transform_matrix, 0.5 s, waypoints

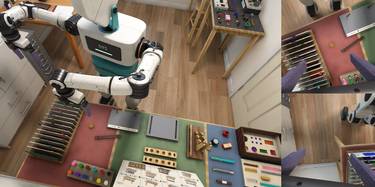R 302 -409 279, 0 0 -100, 0 100 0, 128. L 440 -5 248, 0 0 -100, 0 100 0, 128. Base. Camera 677 404 1032, -50 -17 -85, -40 92 5
right matrix: -1.000 -0.001 -0.003 0.302 -0.001 1.000 -0.001 -0.409 0.003 -0.001 -1.000 0.279; gripper: 0.128
left matrix: -1.000 -0.002 0.000 0.440 -0.002 1.000 -0.003 -0.005 0.000 -0.003 -1.000 0.248; gripper: 0.128
base: 0.000 0.000 0.000

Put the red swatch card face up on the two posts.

right matrix: -1.000 -0.001 0.000 0.301 -0.001 1.000 0.000 -0.409 0.000 0.000 -1.000 0.279
left matrix: -1.000 -0.002 0.000 0.440 -0.002 1.000 -0.001 -0.006 0.000 -0.001 -1.000 0.248
base: 0.009 0.001 0.190
